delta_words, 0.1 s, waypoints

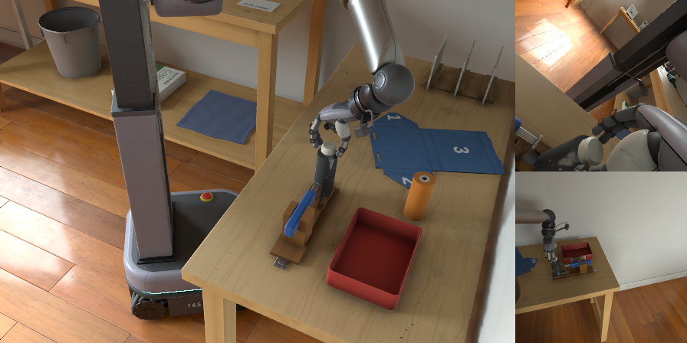R 158 639 813, -1 100 -1, -78 0 63, 37, tips 13 15 105, 20 64 105, 5 64 105, -9 34 55. Base. Camera 773, 2 66 75, 100 -3 0

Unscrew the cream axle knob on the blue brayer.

R left 1 up 1 cw 43 tipright 1 open 1t500500499i500500500m499500500r500500500 B500500500
